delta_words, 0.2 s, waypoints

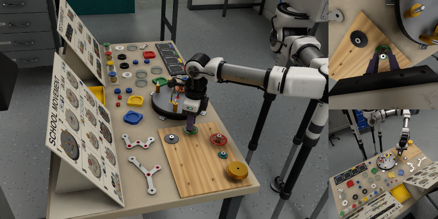R 120 656 783, 0 100 1, 32 -1 95, 27. Base. Camera 702, 3 61 79, 100 -4 0

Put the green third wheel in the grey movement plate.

R down 5 B500500500
